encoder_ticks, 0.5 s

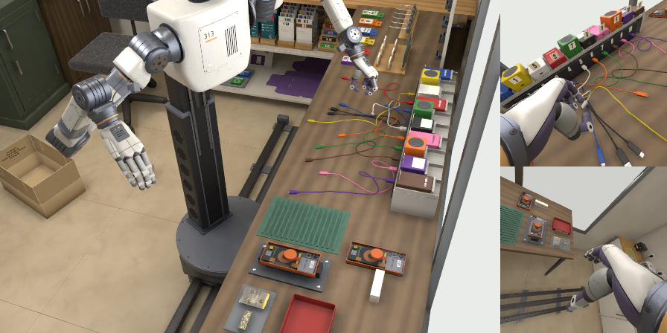R joints -15 59 57 126 75 -102 9, 360 -479 371, 0 0 -100, 100 0 0, 96, tips 15 -12 123, 21 106 124, 4 106 125, -13 107 122, -28 104 102. L joints 71 109 -121 108 -18 7 119, 309 508 90, 7 -33 -94, -98 -20 -1, 12, tips 17 -28 107, 18 -66 108, 6 -44 74, -10 -40 66, -22 -39 60. Torso joints 789. Base. Camera 1319 -883 1237, -58 47 -66, 67 74 -6
1883,2719,2692,3482,2904,893,2152,96,15,-12,123,21,106,124,4,106,125,-13,107,122,-28,104,102,2859,3285,671,3272,1848,2127,3405,12,17,-28,107,18,-66,108,6,-44,74,-10,-40,66,-22,-39,60,789,0,0,2048

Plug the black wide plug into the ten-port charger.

1883,2720,2692,3481,2904,893,2153,96,15,-12,123,21,106,124,4,106,125,-13,107,122,-28,104,102,2910,3190,632,3122,1722,2550,3120,12,17,-28,106,17,-67,108,7,-44,74,-10,-40,66,-21,-39,60,788,0,0,2048
